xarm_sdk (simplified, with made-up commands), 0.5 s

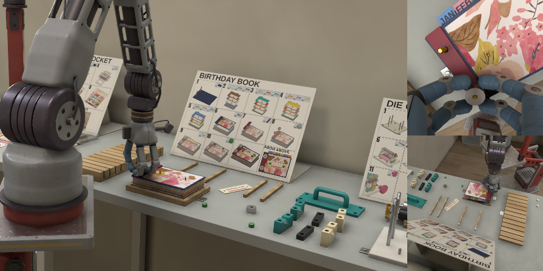R 511 320 45, 0 0 -100, 33 -95 0, 9, tips 19 -12 131, 18 12 130, -18 12 130, -18 -12 130. Base. Camera 376 -1099 557, 20 94 -27, 98 -19 6
arm.set_servo_cartesian([510.5, 320.3, 45.0, -179.8, -0.2, 19.0])
arm.set_gripper_position(57)
arm.move_thumb(18.5, -12.5, 130.6)
arm.move_index(18.4, 12.0, 130.5)
arm.move_middle(-18.4, 12.1, 130.5)
arm.move_ring(-18.4, -11.9, 130.1)
base.move(0.0, 0.0, 0.0)

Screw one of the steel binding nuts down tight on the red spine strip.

arm.set_servo_cartesian([510.5, 320.2, 45.0, -179.9, -0.2, 88.0])
arm.set_gripper_position(73)
arm.move_thumb(18.8, -12.4, 130.8)
arm.move_index(18.4, 13.6, 130.6)
arm.move_middle(-18.4, 13.6, 130.7)
arm.move_ring(-18.4, -12.6, 130.3)
